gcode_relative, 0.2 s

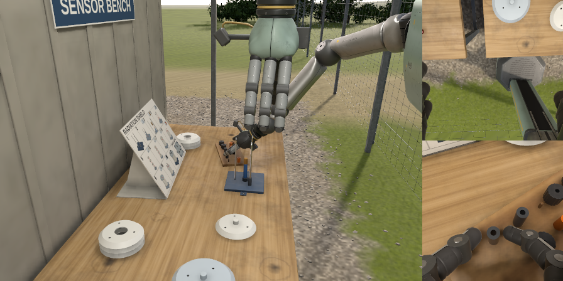R 689 -439 46, 73 -16 -67, -17 -98 5, 22, tips 0 -21 145, 23 97 134, 0 19 147, -23 102 129. L 448 352 496, 0 0 -100, 0 -100 0, 126, tips 0 76 145, 23 -74 147, 0 -74 147, -23 -74 147. Base. Camera 397 915 660, 25 -89 -38, -96 -27 0

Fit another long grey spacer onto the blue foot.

T1 G91 G1 X0.2 Y0.1 Z-1.0 A0.0 B0.0 C0.0 S22.0
